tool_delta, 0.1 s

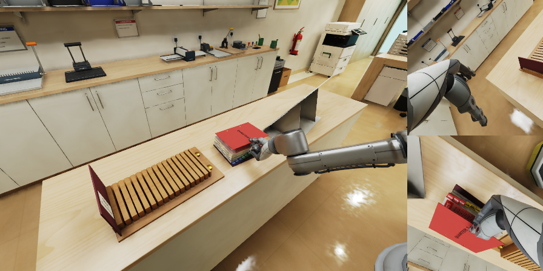R 215 496 588, -47 16 87, 6 99 -15, 0, tips 18 45 133, 18 56 135, 7 49 68, -11 46 60. L -574 209 158, 0 100 0, 25 0 -97, 104, tips 9 10 133, 25 -112 135, 6 -113 135, -11 -113 131. Base. Head -14 38. Camera 587, 0 62 79, 100 0 0

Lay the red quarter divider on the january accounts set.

R500505502500500500500t504537479i509459472m500499500r500499501 L500500500 B500500500
